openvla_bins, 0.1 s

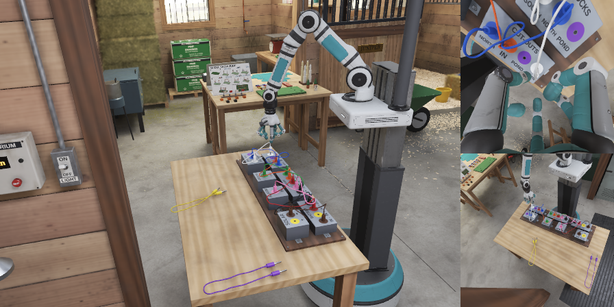R 225 -84 1930, 5 91 42, -3 -42 91, 45, tips 0 -31 147, 26 -8 109, 18 25 147, -18 25 146, -26 -8 108. Base. Camera 891, -5 -91 -42

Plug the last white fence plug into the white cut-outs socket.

129 137 132 128 128 128 73 128 128 128 128 128 128 128 128 128 128 128 128 128 128 128 128 128 128
